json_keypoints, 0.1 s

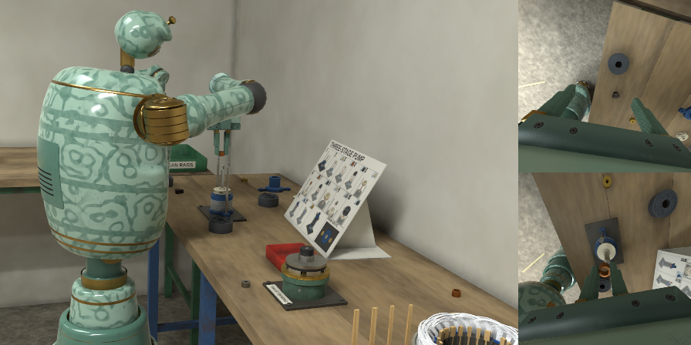R 446 121 1064, 1 -1 -100, 97 -25 1, 19. L 412 535 1065, 0 0 -100, 96 -26 0, 100. Base. Camera -606 -1556 1412, 57 79 -20, 82 -57 5
{"right": {"points": [445.1, 122.1, 1183.6, 427.1, 126.3, 1063.4, 465.1, 116.5, 1063.8]}, "left": {"points": [412.2, 534.8, 1184.7, 470.5, 519.0, 1064.8, 354.4, 550.7, 1064.5]}, "base": [0.0, 0.0, 0.000]}

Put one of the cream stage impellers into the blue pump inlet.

{"right": {"points": [448.2, 113.2, 1165.1, 438.3, 115.2, 1045.1, 457.7, 110.3, 1045.1]}, "left": {"points": [412.4, 534.4, 1184.7, 470.6, 518.6, 1064.8, 354.6, 550.3, 1064.6]}, "base": [-0.1, -0.2, 0.000]}
